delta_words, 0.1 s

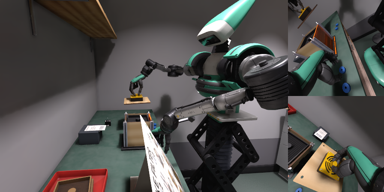R -50 199 1024, 2 100 1, -100 2 -10, 11, tips 15 35 123, 24 61 125, 6 61 125, -11 43 56, -22 41 51. L 93 395 667, 0 100 0, 34 0 -94, 37, tips 15 -21 124, 24 -73 125, 6 -73 125, -10 -40 66, -21 -39 60. Base. Camera 450, 0 21 98, 100 0 0

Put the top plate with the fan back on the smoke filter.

R left 5 near 56 tipaway 0 close 11t501517494i498492498m500491496r500500500l501499501 L right 1 open 1t500500500i500500500m500500500r500500500l500500500 B500500500
